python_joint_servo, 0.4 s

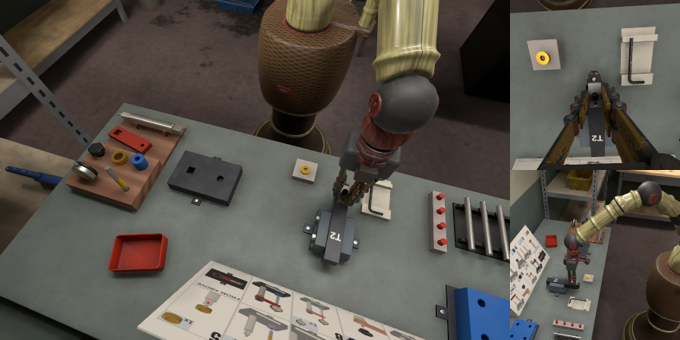R joints -29 34 15 80 0 50 20, 620 330 85, 0 0 -100, -15 99 0, 22. Torso joints 226. Base. Camera 952 273 630, -45 -25 -86, -46 89 -1
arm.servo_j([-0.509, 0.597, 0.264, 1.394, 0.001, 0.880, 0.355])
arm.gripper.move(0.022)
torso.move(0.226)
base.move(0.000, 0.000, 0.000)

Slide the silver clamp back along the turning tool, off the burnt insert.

arm.servo_j([-0.508, 0.595, 0.262, 1.393, 0.001, 0.886, 0.355])
arm.gripper.move(0.018)
